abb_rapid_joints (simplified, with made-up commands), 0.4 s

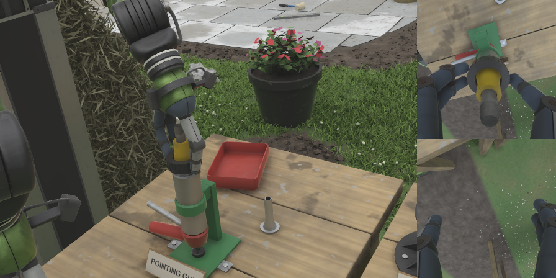R joints 18 43 34 -4 -112 -7, 611 -399 225, 8 -2 -100, 98 -20 8, 126, tips 0 -75 146, 12 74 147, -12 74 147. L joints -35 10 86 -14 -58 -159, 517 -54 227, 0 0 -100, 96 -29 0, 57, tips 0 40 146, 12 -33 146, -12 -33 147. Torso joints 834. Camera 1039 -525 640, -61 63 -48, 75 65 -11
T_ROB_R: MoveAbsJ [17.9,42.9,34.4,-4.2,-112.1,-6.6], v10, fine, tool0;
T_ROB_R: g_MoveTo 126.1;
T_ROB_R: Set_thumb [0.0,-74.8,145.6];
T_ROB_R: Set_index [11.5,73.6,146.7];
T_ROB_R: Set_middle [-11.5,73.6,146.7];
T_ROB_L: MoveAbsJ [-34.7,10.0,86.0,-13.7,-58.2,-158.8], v10, fine, tool0;
T_ROB_L: g_MoveTo 56.5;
T_ROB_L: Set_thumb [0.0,40.4,145.6];
T_ROB_L: Set_index [11.5,-33.1,146.4];
T_ROB_L: Set_middle [-11.5,-33.3,146.8];
Set_torso [834.5];

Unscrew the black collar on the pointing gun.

T_ROB_R: MoveAbsJ [17.8,42.7,34.9,-4.2,-112.3,-6.6], v10, fine, tool0;
T_ROB_L: MoveAbsJ [-39.8,17.2,76.1,-38.9,-83.6,-102.7], v300, fine, tool0;
T_ROB_L: g_MoveTo 35.9;
T_ROB_L: Set_thumb [0.0,21.5,142.2];
T_ROB_L: Set_index [11.5,-19.8,144.2];
T_ROB_L: Set_middle [-11.5,-18.7,144.0];
